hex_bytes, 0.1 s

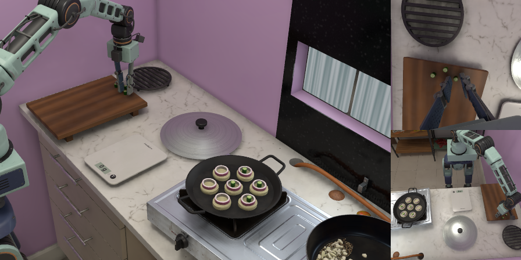R -236 1027 1730, 0 100 0, 89 0 -46, 25. Base. Camera 1101, 1 57 82, 100 -2 0

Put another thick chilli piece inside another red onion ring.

800800800800800800E8F800800800
